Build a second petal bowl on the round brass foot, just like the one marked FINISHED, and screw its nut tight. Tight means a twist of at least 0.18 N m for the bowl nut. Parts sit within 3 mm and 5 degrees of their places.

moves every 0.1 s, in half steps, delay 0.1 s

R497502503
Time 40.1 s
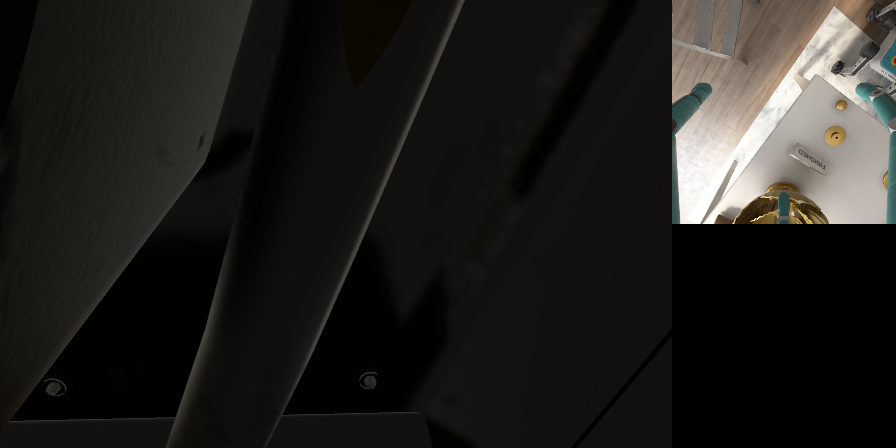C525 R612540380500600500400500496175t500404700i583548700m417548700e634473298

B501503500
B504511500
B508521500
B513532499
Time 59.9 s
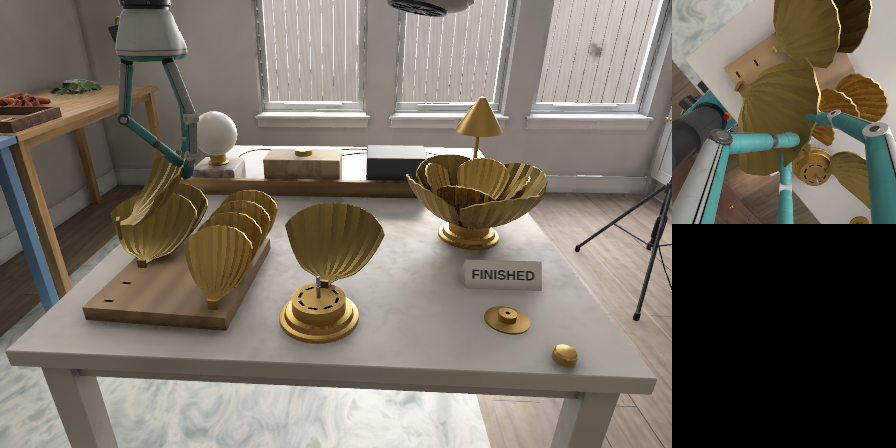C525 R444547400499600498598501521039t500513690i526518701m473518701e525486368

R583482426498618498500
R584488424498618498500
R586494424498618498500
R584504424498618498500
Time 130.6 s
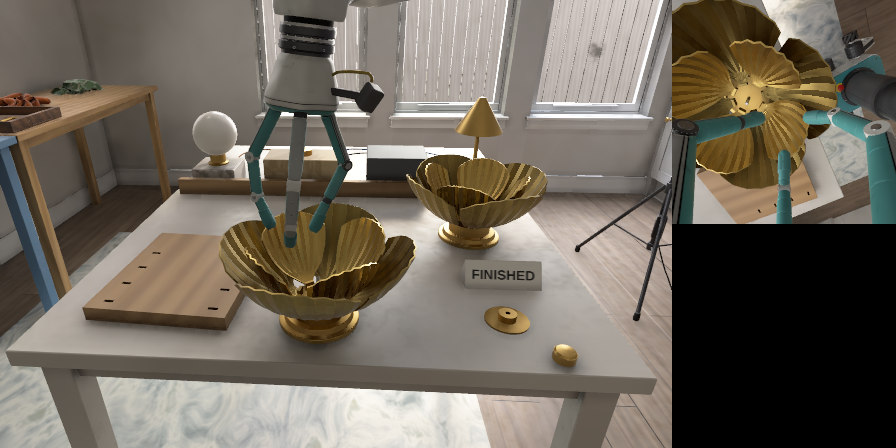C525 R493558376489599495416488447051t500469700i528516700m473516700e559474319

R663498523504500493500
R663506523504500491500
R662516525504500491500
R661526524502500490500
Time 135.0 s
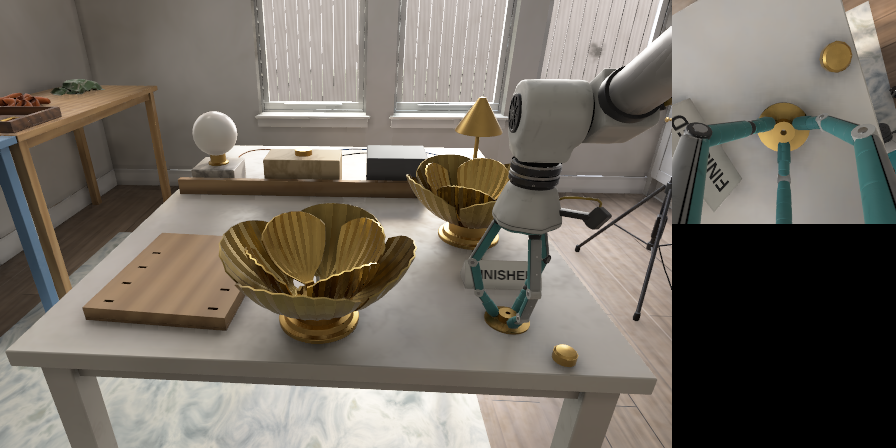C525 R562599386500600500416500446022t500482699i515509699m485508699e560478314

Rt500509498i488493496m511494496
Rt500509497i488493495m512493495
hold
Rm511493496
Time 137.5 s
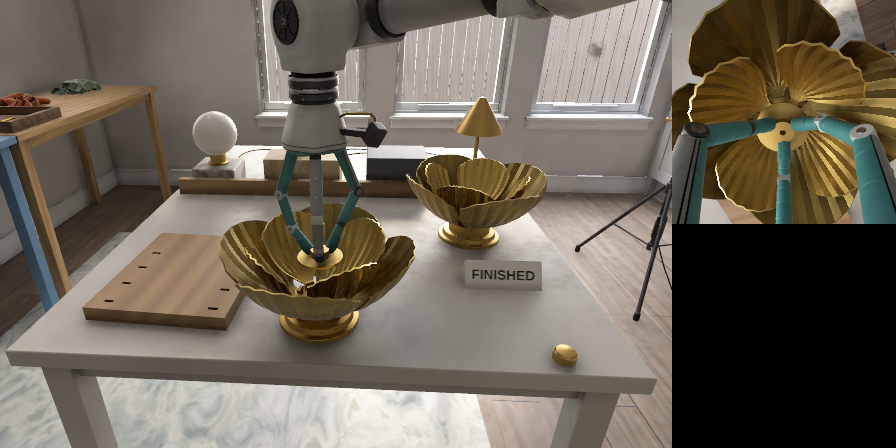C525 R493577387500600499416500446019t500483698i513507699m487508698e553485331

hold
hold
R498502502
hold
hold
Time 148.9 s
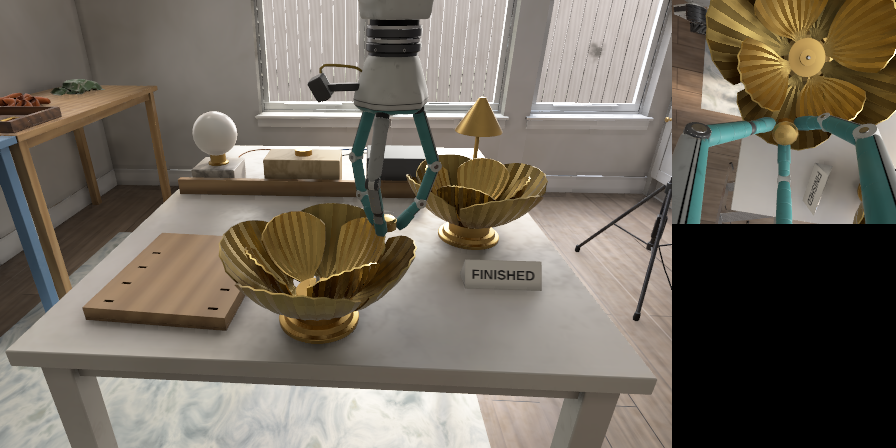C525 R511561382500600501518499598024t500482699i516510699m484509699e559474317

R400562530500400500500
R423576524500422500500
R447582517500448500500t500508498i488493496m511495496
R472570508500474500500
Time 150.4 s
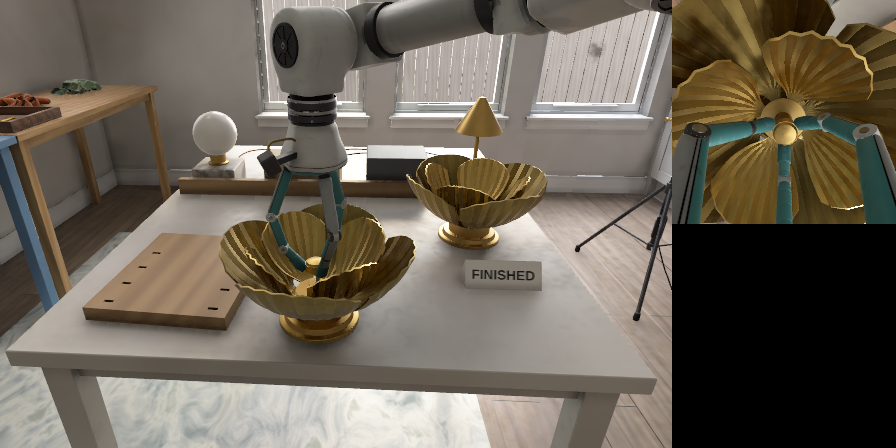C525 R493580387500600500457500590024t500483699i516510699m484509699e553485331

hold
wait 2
R500506502t500507498i489493496
R500508502
R500512500
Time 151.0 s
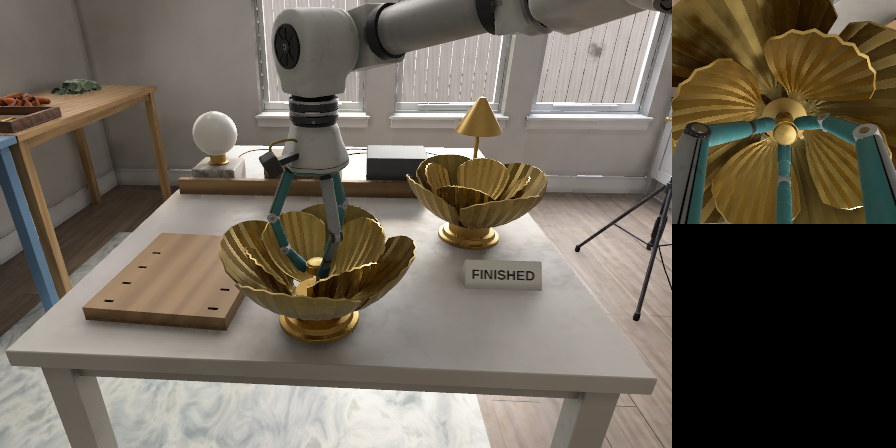C525 R493580387500600500457500590024t500482699i516510699m485509699e553485331

R500512502
R498512502i488493496
R497510503
R498510502
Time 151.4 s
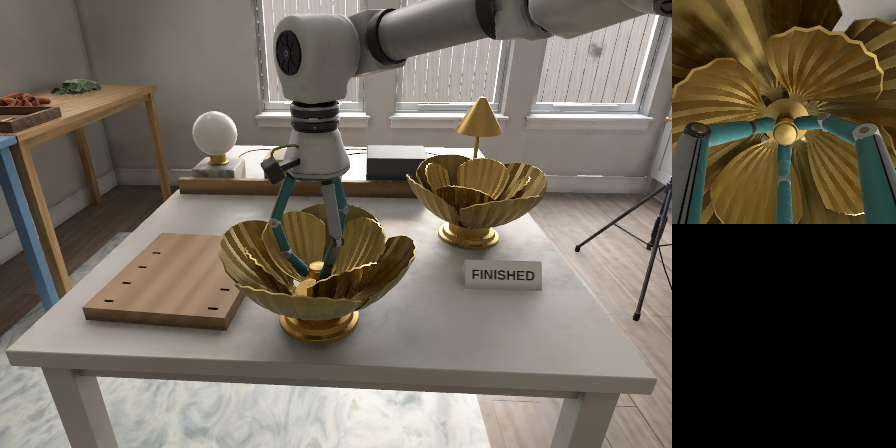C525 R493582387500600500457500590024t500482699i516510699m485509699e553485331

R498510502
R498510502
R497510503
hold
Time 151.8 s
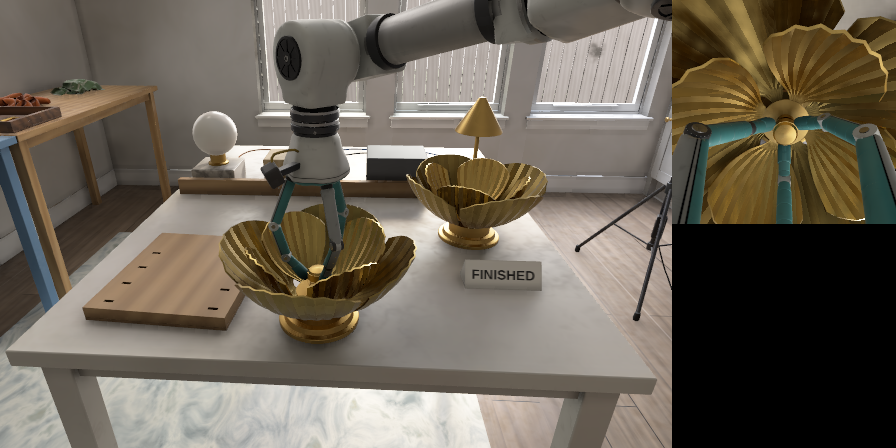C525 R493583387500600500457500590024t500483699i516510699m484509699e553486331

hold
hold
R497502503500548500500t500509498i486491495m513494496
R495502503500598500500t500510497i484490494m516493495
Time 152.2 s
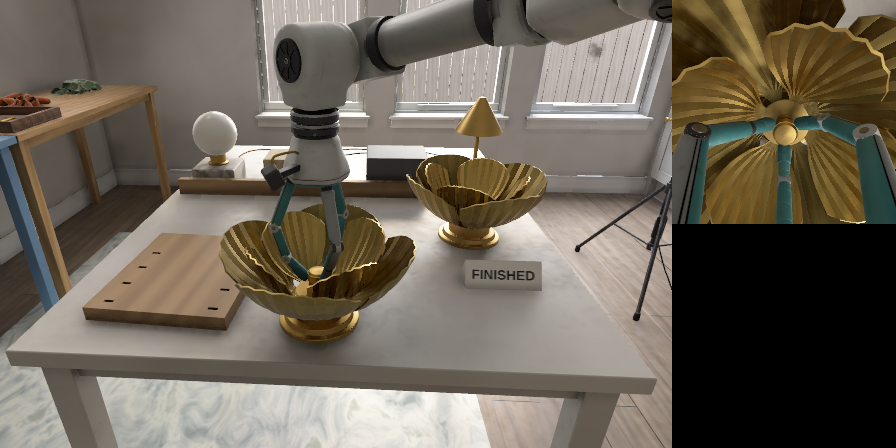C525 R493584387500600500462500592024t500482699i517510699m485509699e553486331

R495502503500636500500t500511497i483490494
R495502503500646500500i483492494m514493495
R495502503500648500500t500510497i484492494m513493495
R495502505500650500500e510490480
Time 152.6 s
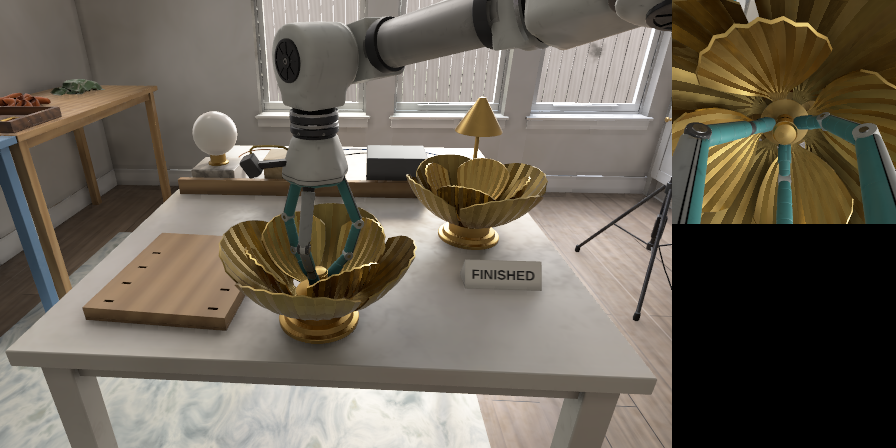C525 R493584387500600500542500591024t500482699i517509699m485509699e553488331

R497502505500650500500
R497502503500650500500
R497502503500650500500
R499502504500650500500
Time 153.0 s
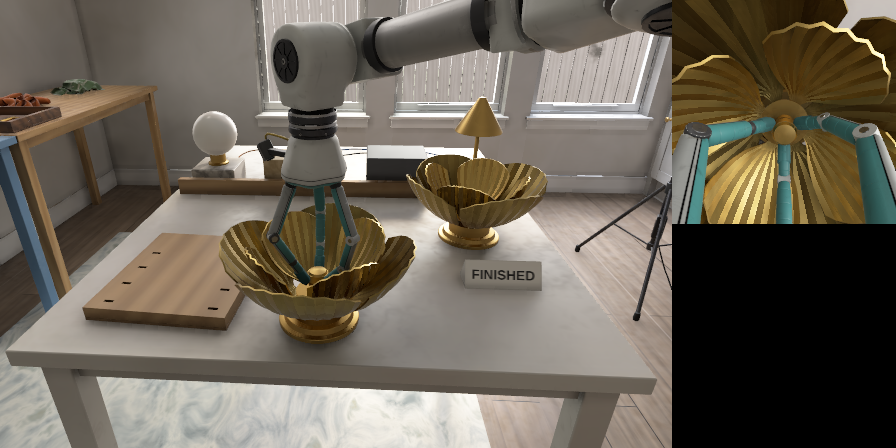C525 R493584387500600500597500524023t500482699i516509699m485509699e552488331

R499502504500650500500
R499502504500650500500
R499502504500650500500
R500502502500650500500e513486476
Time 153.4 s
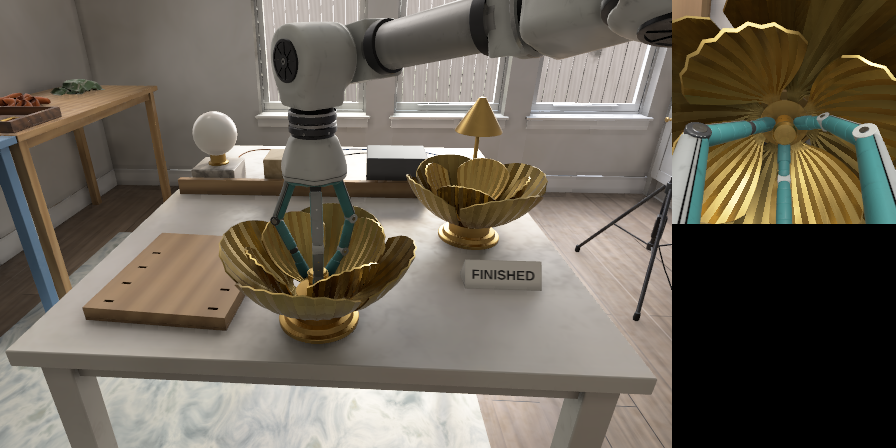C525 R493584387500600500580500440023t500482699i516509699m485509699e552490330

R500502502500650500500
R500502502500648500500
R500502502500648500500
R500502502500650500500
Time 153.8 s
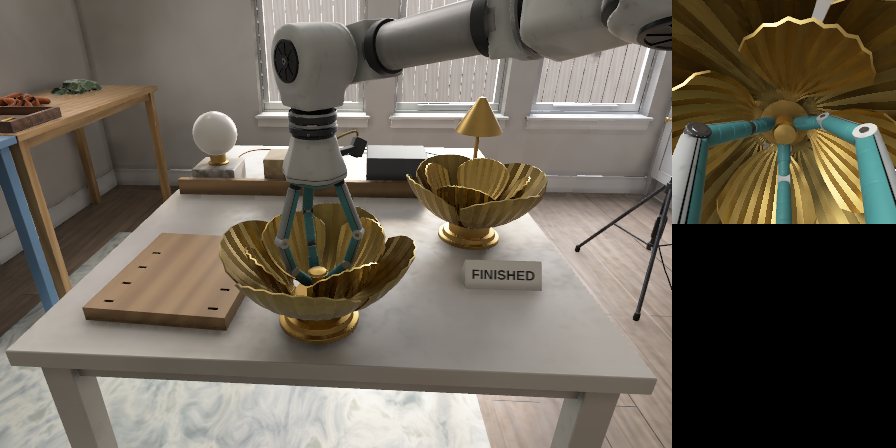C525 R493584388500600501505501400024t500482699i516509699m485509699e552490330

R498502502500650500500
R498502502498650500500
R498502500498650500500
R498502500500650502500e511486478
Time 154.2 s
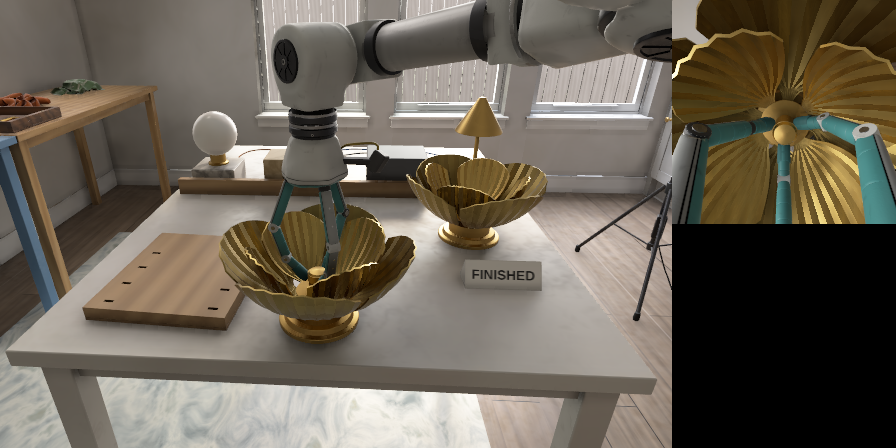C525 R493584388500600500425500434024t500482699i516509699m485509699e552492329

R498502500500650500500
R498502500500648500500
R496502501500648502500
R496502501500642502500
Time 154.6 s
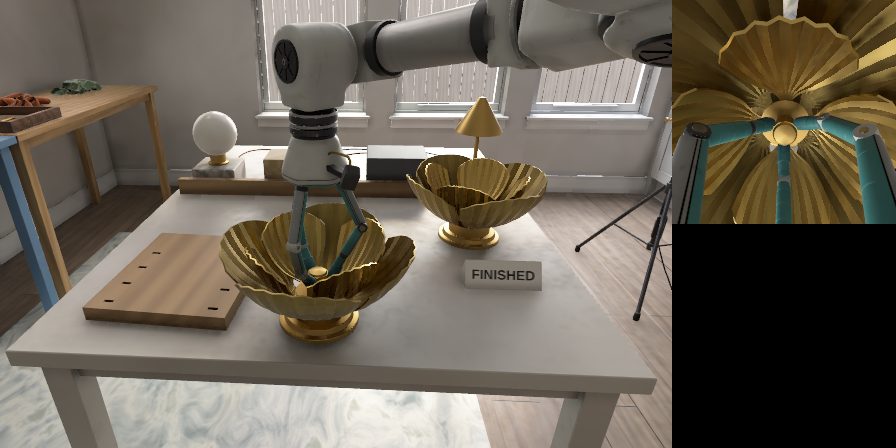C525 R493584387500600500401500516024t500482699i516510699m484509699e552493328

R496502501500600500500
R496502501500554500500
hold
hold
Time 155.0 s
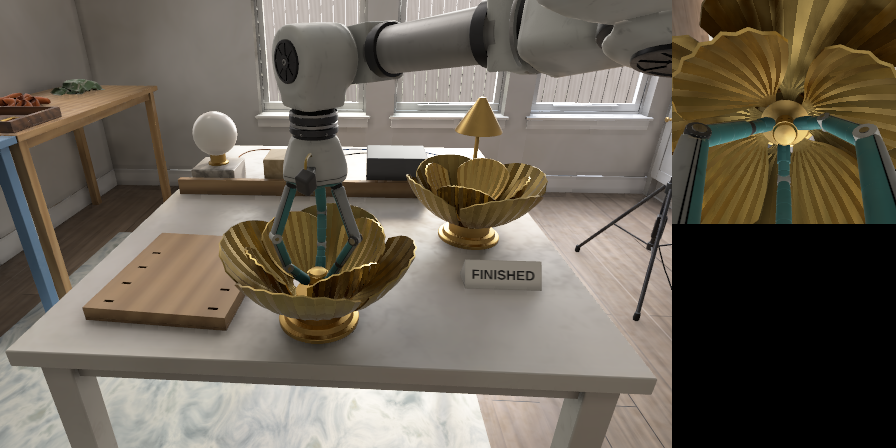C525 R493584387500600501418500557024t500482699i516510699m484509699e552494328

Rt501510497i484492494
Rt501508498i488494496m511495497
R498502502498498500500t500503499i496498499m504498499
R498502502498490500500t500499500i501500500m499500500
R498502502500448500500t500499500i501500500m499501500
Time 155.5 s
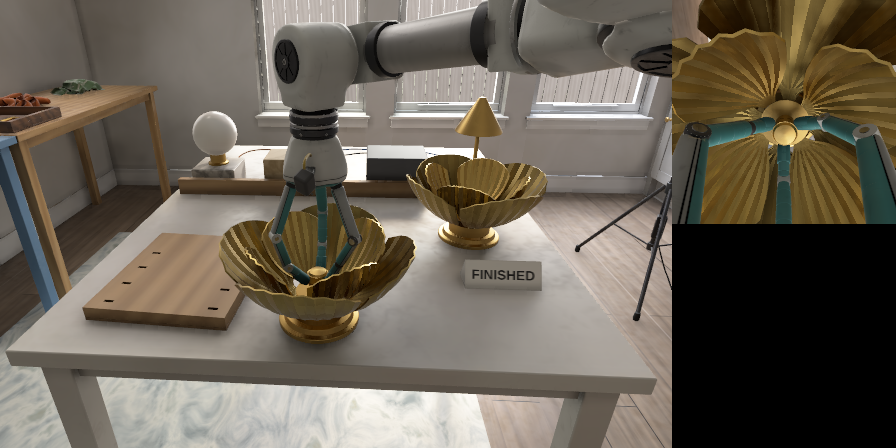C525 R493584387500600500417500556026t500481699i517510699m483509700e552494328

R498504502500402500500t500498500i502501500m499501500
R500502502500368500500t500498500i502501500m499502500
R499502504500356500500t500495500i504502500m497503499
R499502504500352500500e516470483
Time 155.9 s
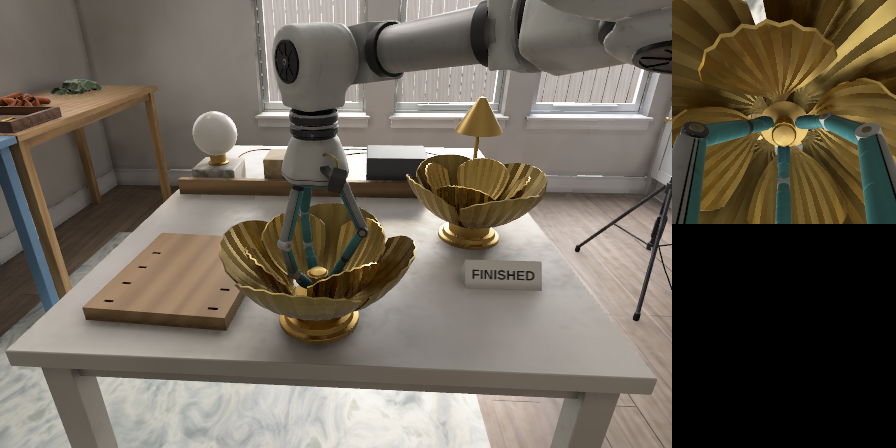C525 R493584387500600500400500493032t500478699i519512699m481511699e552493328

R497504503500350500500t500497500m498501500
R497504503500350498500
R498504502500352498500t500499500
R498502502500352498500
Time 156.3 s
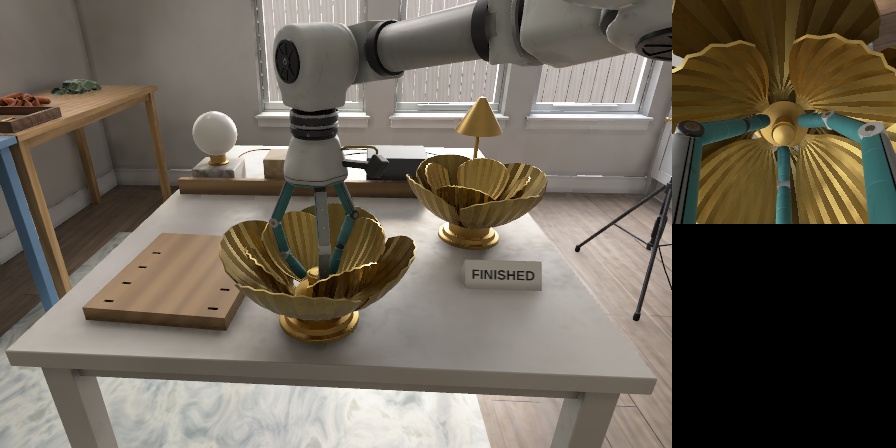C525 R493584387500600500442500419037t500475699i521513699m478512699e552491329

R500502502500352500500
R500502502500350500500
R500504502500350500500
R497502503500350500500
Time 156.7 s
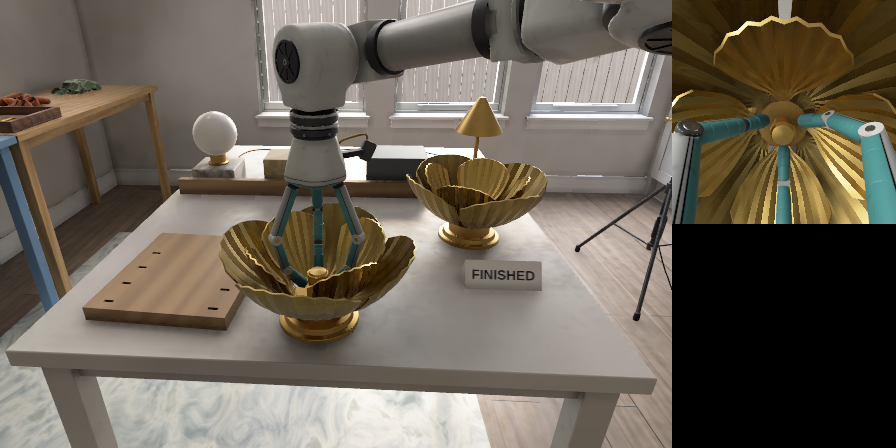C525 R493584387500600500526500404037t500475699i521513699m478512699e552490329

R497502503500350500500e514474483
R497502503500352500500
R498504502500352500500
R498504502500352500500
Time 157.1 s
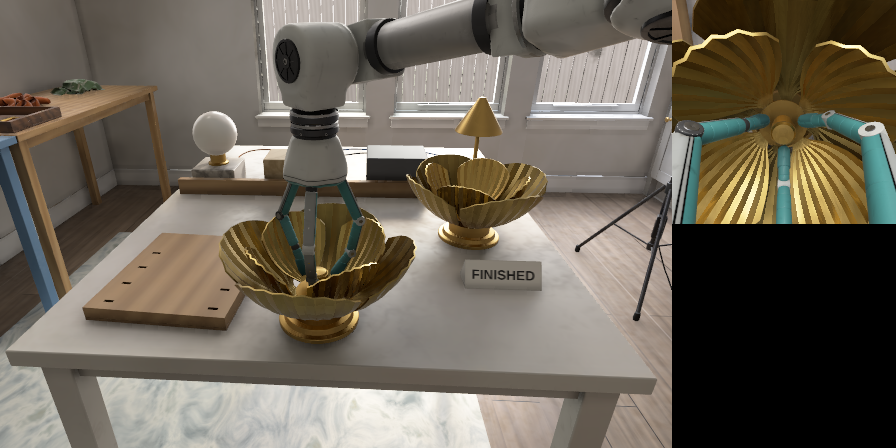C525 R493584387500600500591500459037t500475699i521513699m478512699e552489330

R497502503500350500500
R497502503500350500500
R497502503500350500500
R498504502500350500500
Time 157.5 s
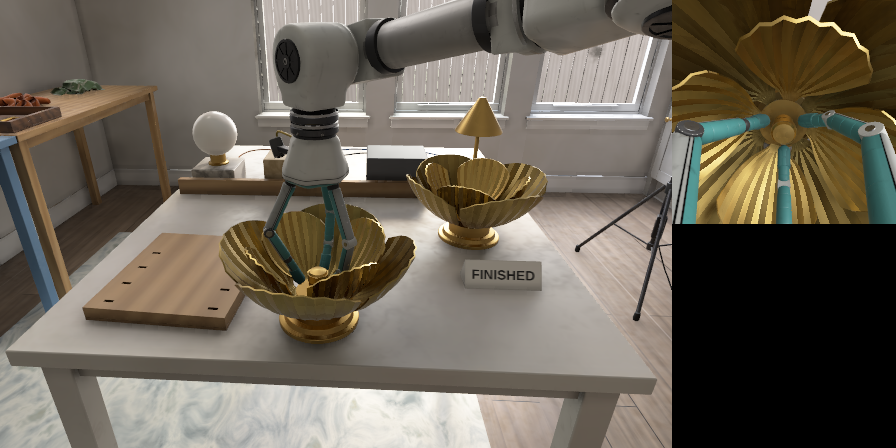C525 R493584387500600500589500545037t500475699i521513699m478512699e552488330

R500502502500352500500
R500502502500352500500e512478482
R497502503500352498500
R497502503500350498500
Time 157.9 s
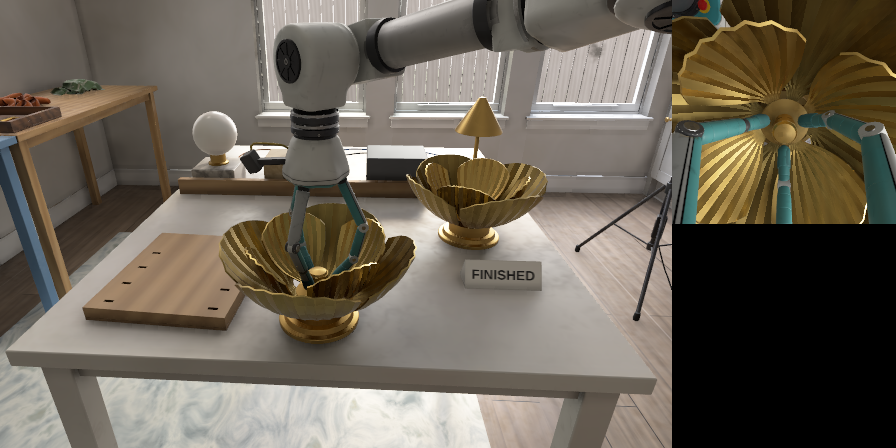C525 R493584387500600500522500598037t500475699i521513699m478512699e553487331

R498504502500358500500
R498502502500400500500
R498504502500448500500
hold
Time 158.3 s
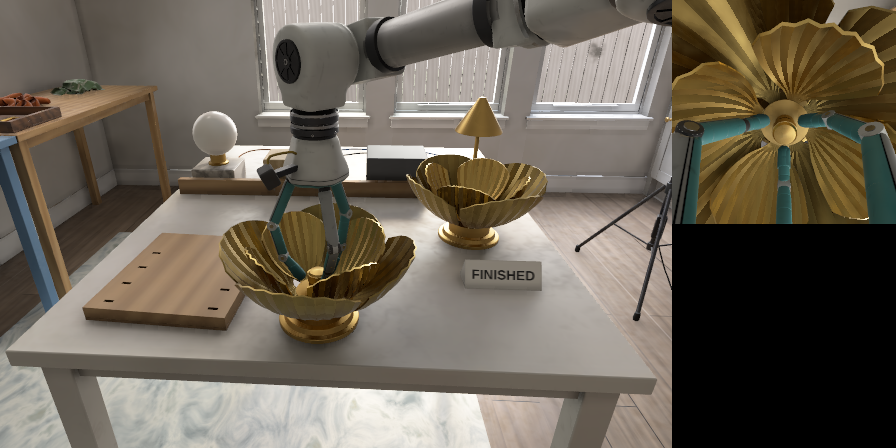C525 R493584387500600501458499591037t500475699i521513699m478512699e553486331

hold
hold
Rt500503500i498499500m502499500
R497502503498502500500t500505500i496497500m504498500
R497502503498504500500t500505500m504498500
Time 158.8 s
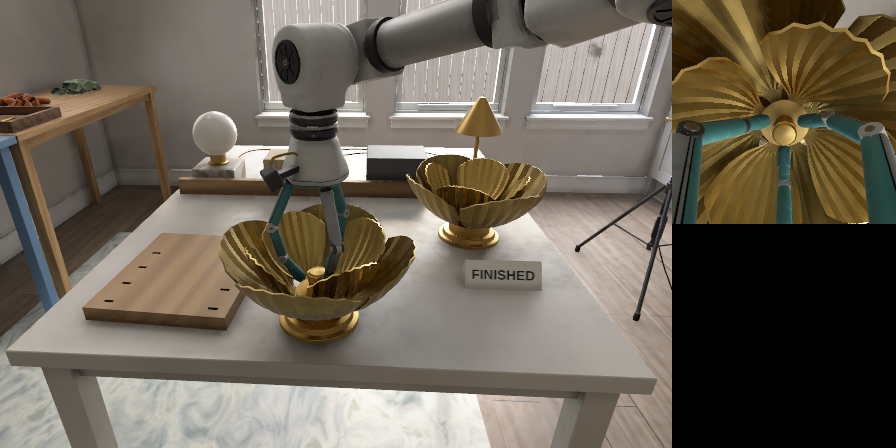C525 R493584387500600500457500590033t500478699i520511699m480511699e553487331

R497502503500512500500t500505500i496498500m504498500
R497502503500552500500t500502499i497499499m503498499
R498502502500598500500t500508497i489494496m511494496
R498502502500632500500t500513495i483490493m517489493e511488478
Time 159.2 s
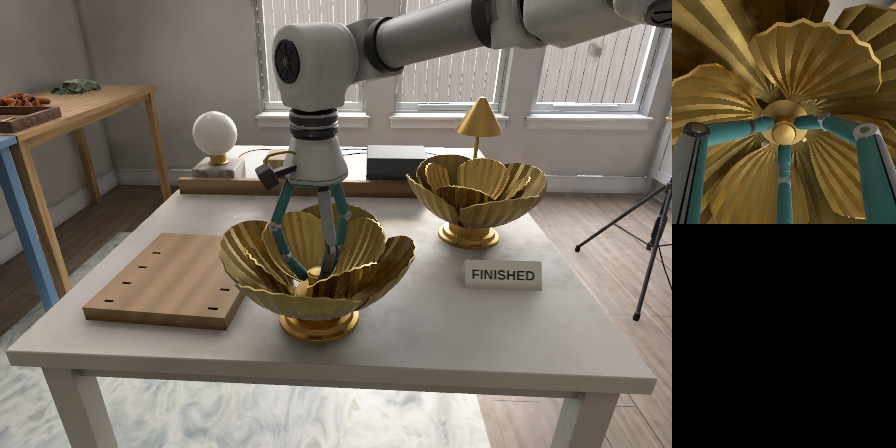C525 R493584387500600500482500598025t500481699i517509699m483510699e552487331

R497502503500646500500t500514495i482490493m518489493
R497502503500648500500i481490493m517489493
R497502503500650500500t500515495i478489492m520488492
R497502503500650500500t500518494i476487490m522486490
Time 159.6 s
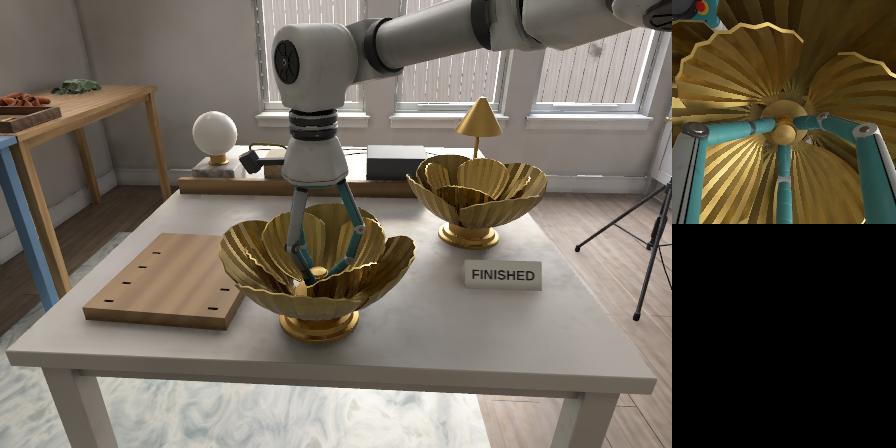C525 R493584387500600500563500578023t500482698i516509699m485509698e552488331

R497502503500650500500t500519494i474486489m525485490
R497502503500648500500
R497502503500648500500
R499502504500650500500e513488476
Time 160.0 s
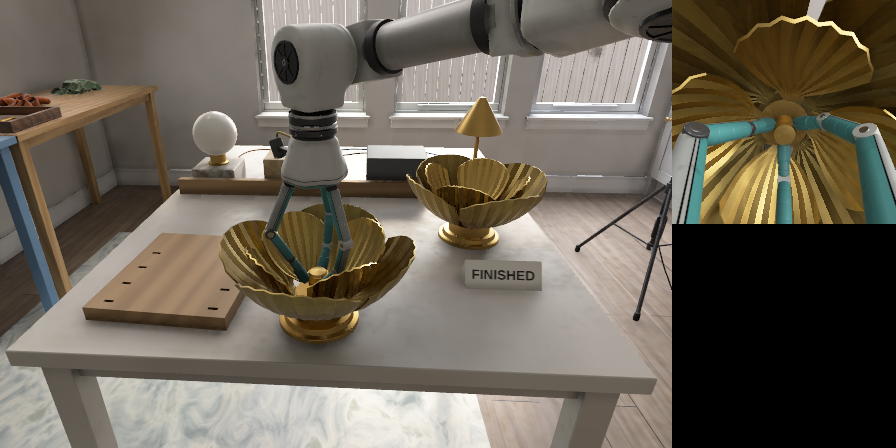C525 R493584387500600500600500501023t500483698i516509699m485509699e552489330

R499502504500650500500
R499502504500650500500
R500502502500650500500
R500502502500650500500
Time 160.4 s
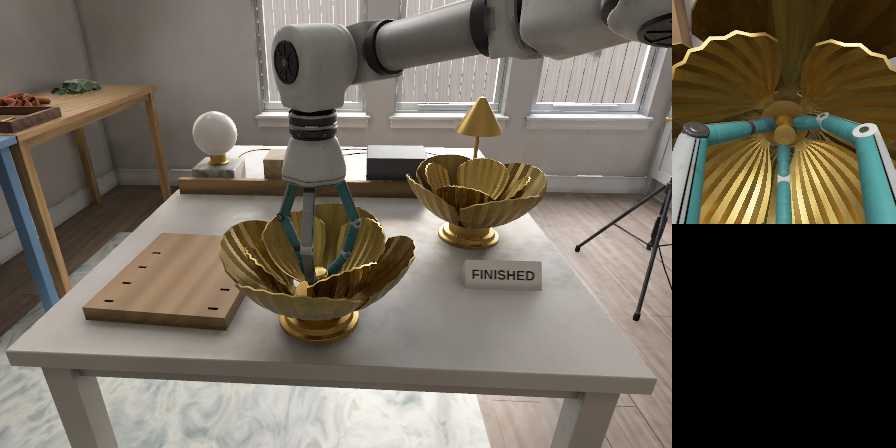C525 R493584387500600500563500423023t500483698i516509699m485509699e552490330

R500502502500648500500t500518494m524487490
R500502502500648500500
R500502502498650500500e513488478
R498502502498650500500
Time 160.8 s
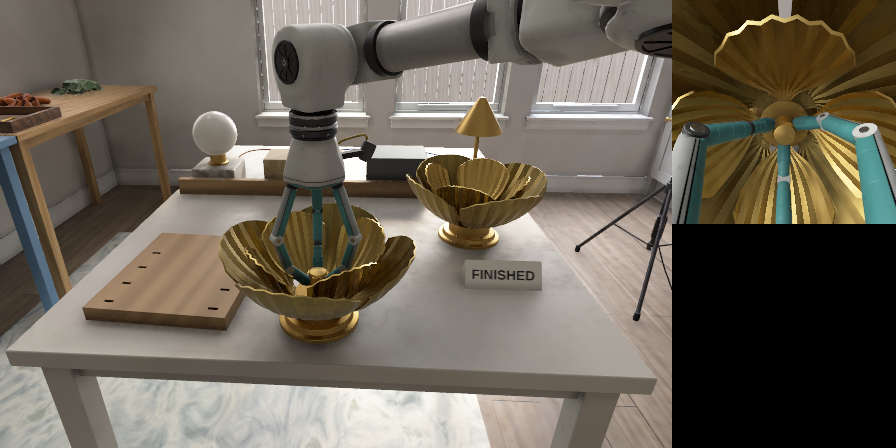C525 R493584388500600500481500402023t500483698i516509699m485509699e552491329

R498502502498650500500
R498502502500648500500
R498502502500650500500
R498502502500650500500
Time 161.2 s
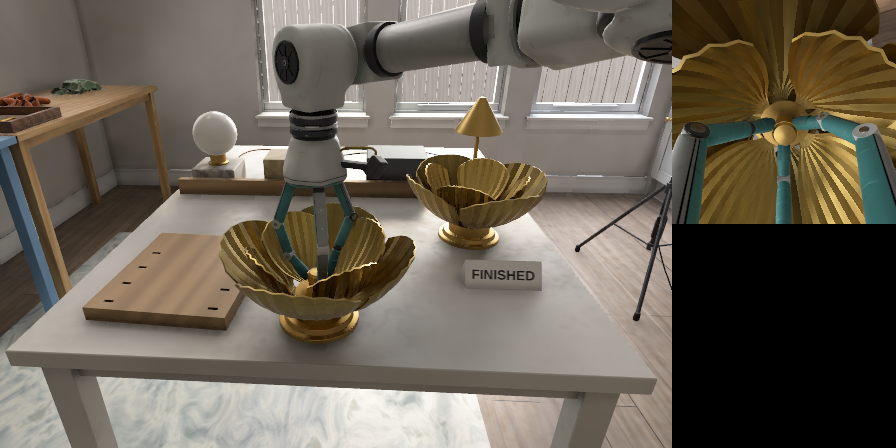C525 R493584388500600500412500453023t500483698i516509699m485509699e552492329

R498502502500650500500
R498502502500648500500e511488478
R496502501500640500500
R496502501500600500500
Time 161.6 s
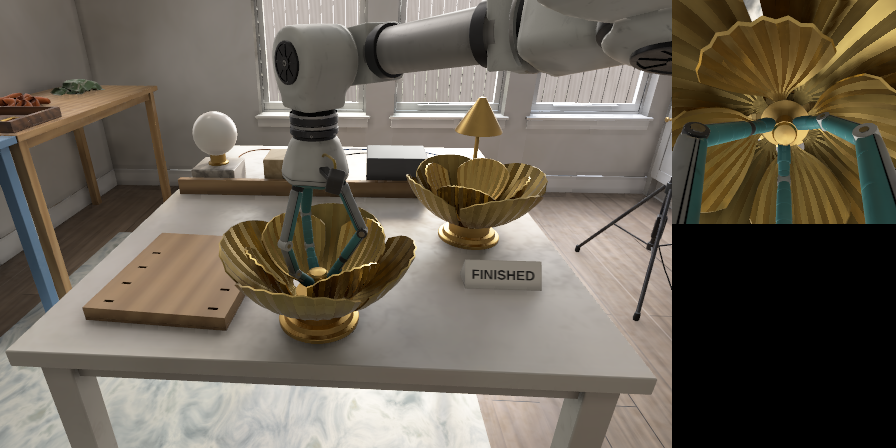C525 R493584387500600500407500538023t500483698i516509699m485509699e552493328

R496502501500554500500
hold
hold
hold
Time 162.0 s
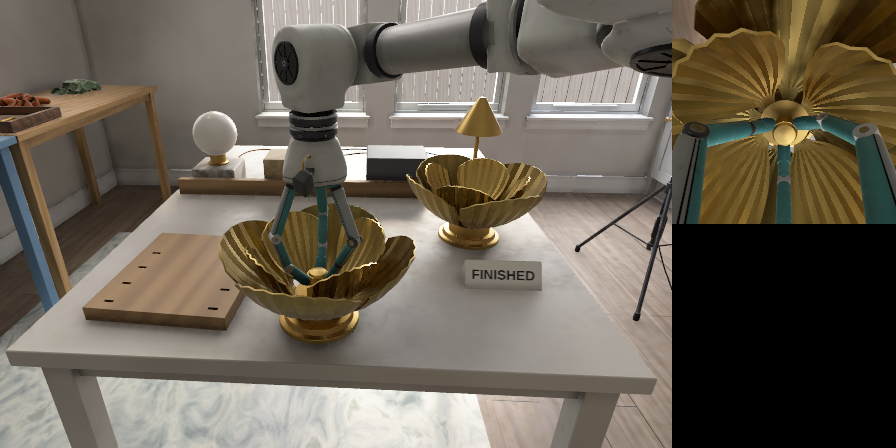C525 R493584387500600501419500559023t500483698i516509699m485509699e552494328

R498502502498498500500t500513496i481489493m519490493
R498504502498488500500t500504499i493496498m506496498
R498504502500448500500t500499500i501500500m499500500
R498504502500402500500t500499500i501500500m499501500
R500504502500368500500t500499500i502500500m500502500
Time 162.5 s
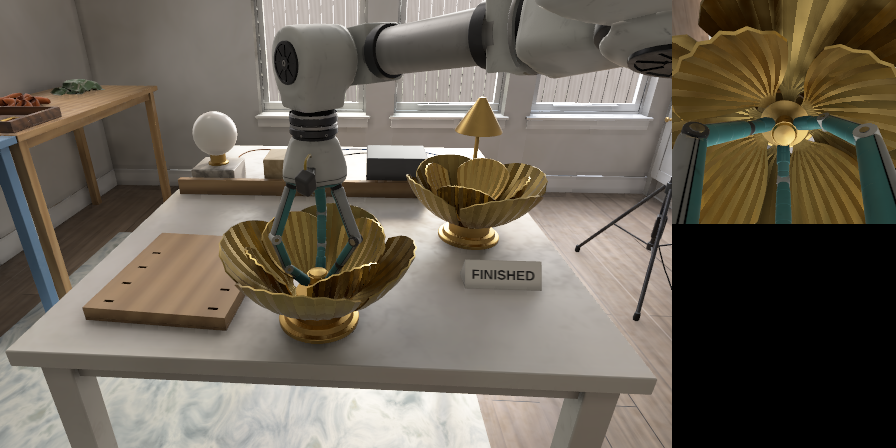C525 R493584387500600500411500545026t500481698i517510699m482508699e552494328

R499504504500354500500t500498500i502500500m500502500
R499502504500350500500t500497500i503501500m498501500
R497502503500350500500
R498502502500350500500t500499500i501501500e514472484
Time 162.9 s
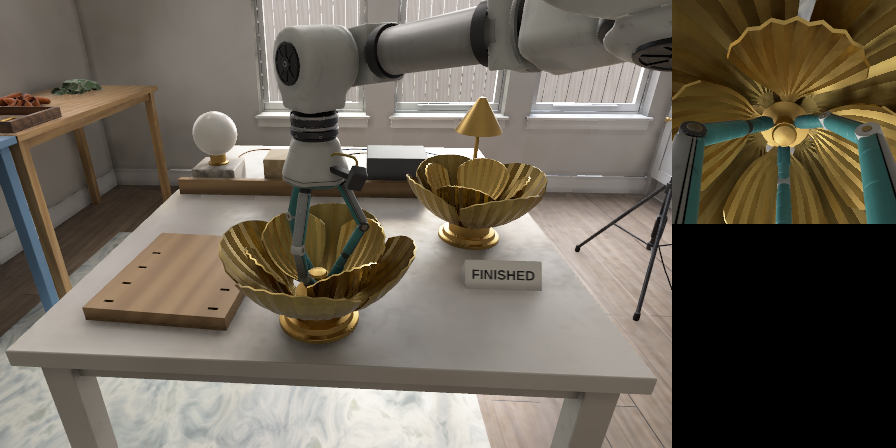C525 R493584387500600500407500462032t500478698i520511699m481511699e552493328

R498502502500350500500t500499500i501501500m499501500
R499502504500350500500t500498501i501501500m499501500
R499502504500352498500t500498501m498501500
R500504502500352498500i501501500m499501500
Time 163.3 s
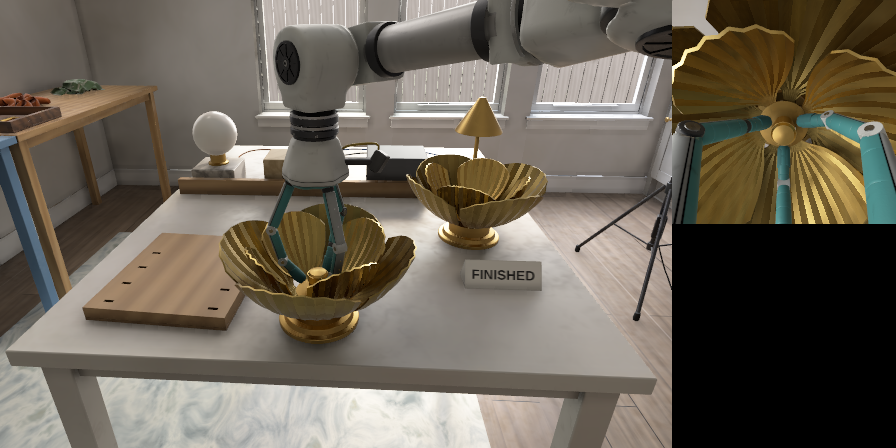C525 R493584387500600500471500404035t500476699i521512699m479512699e552491329

R498504502500350500500t500499500
R498502502500350500500
R497502503500350500500
R497502503500350500500
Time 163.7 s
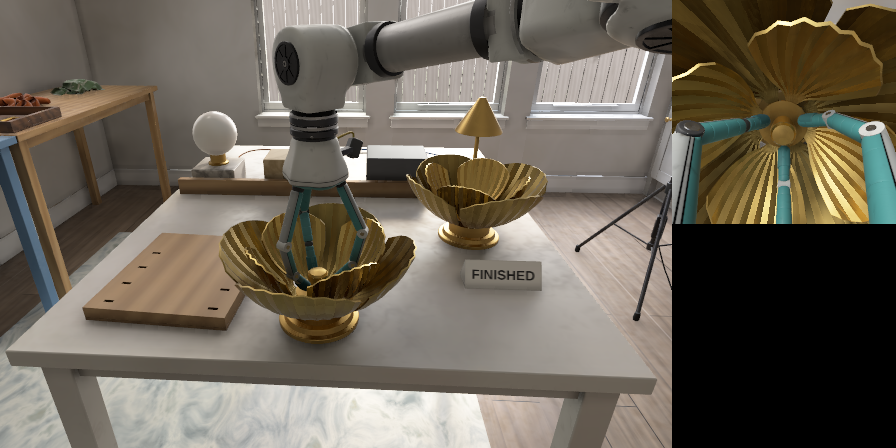C525 R493584387500600500556500417037t500475699i522512699m478513699e552490330

R497504503500350500500e514476483
R499502504500350500500
R500502502500352500500
R498502502500352500500
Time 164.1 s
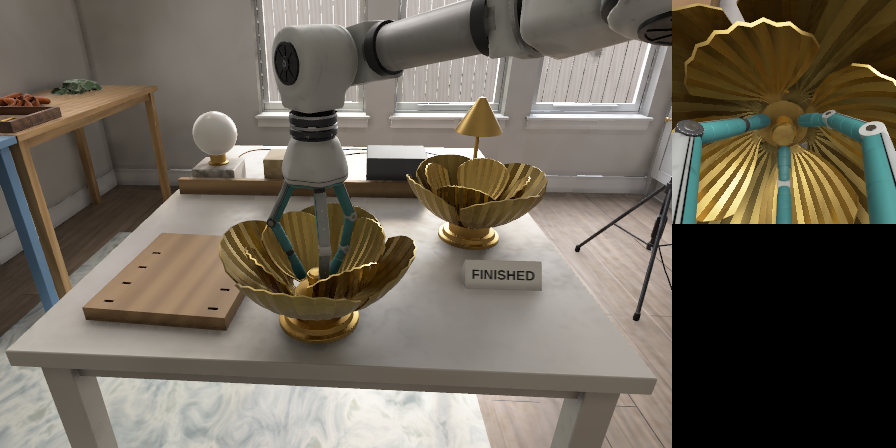C525 R493584388500600500600500491037t500475699i522512699m478513699e552489331

R498504502500350500500
R498502502500350500500
R498502502500350500500
R498502502500350500500
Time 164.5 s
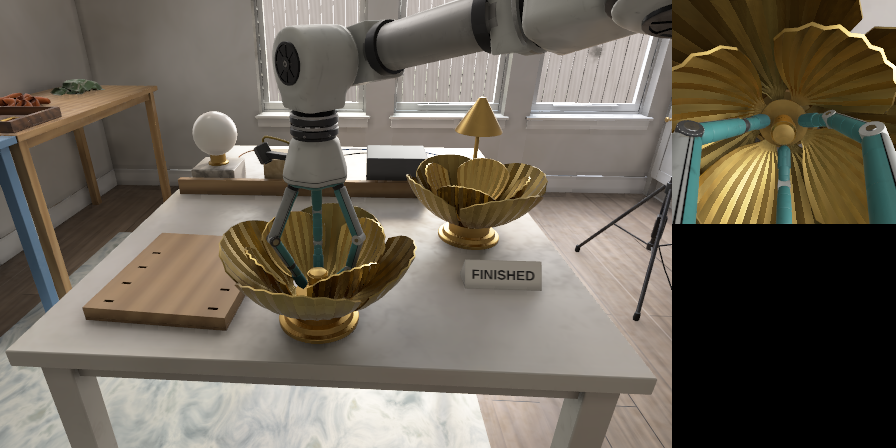C525 R493584387500600500570500572037t500475699i522512699m478513699e553488331

R497504503500350500500e512478484
R497502503498350500500
R497502503498358498500
R498502502500400500500
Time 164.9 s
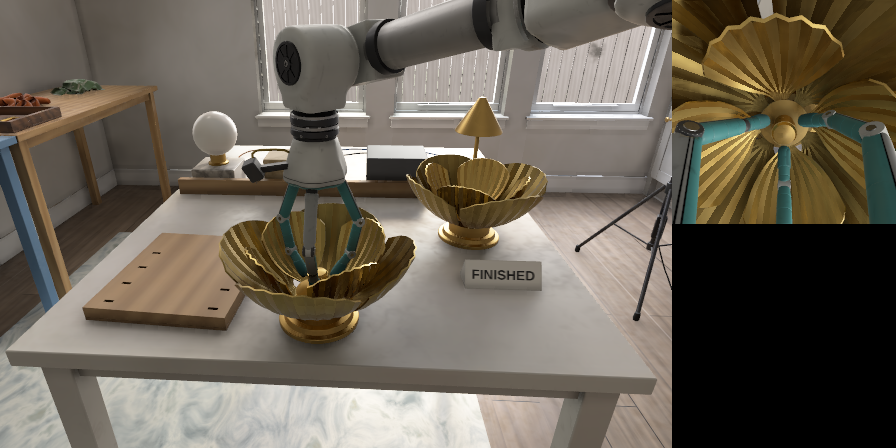C525 R493584387500600500488500599037t500475699i522512699m478513699e552486332

R500504502500448500500
hold
hold
R497502503
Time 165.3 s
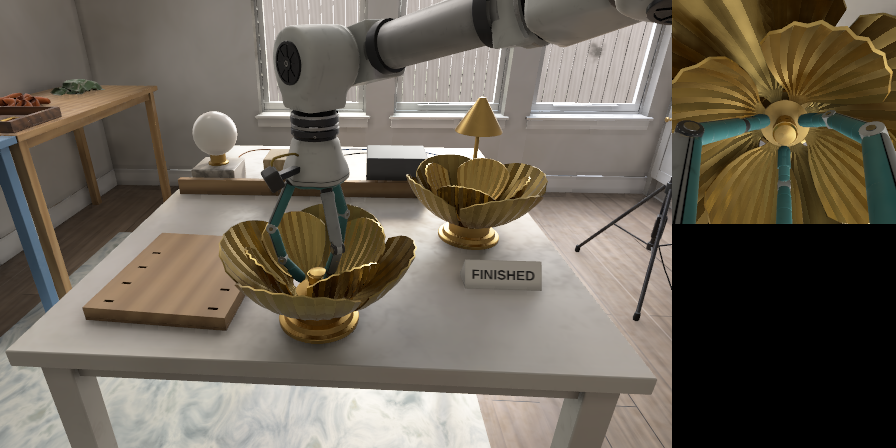C525 R493585387500600500456500590037t500475699i522512699m478513699e553486331

Rt500502500i498499500m502499500
Rt500504500i496498500m504498500
R495500503500502500500t500504500m504498500
R495502503500504500500t500504500i497498500m504498500
R495502503500512500500t500504500i497498500m503498500
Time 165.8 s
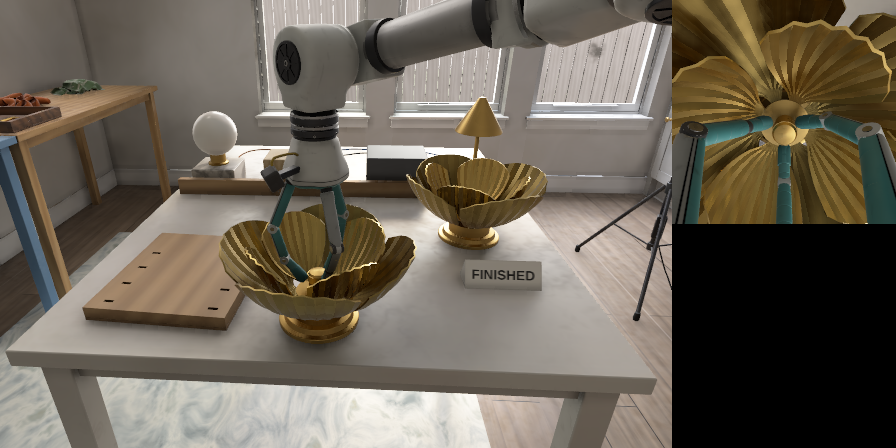C525 R493584387500600500457500590028t500480699i518510699m482510699e552486332

R497502503500552500500t500501499m503498499
R498502502500598500500t500507498i490495497m510494497
R498504502500632500500t500513496i484491494m517489494
R498504502498646500500t500515495i483491493m518488493
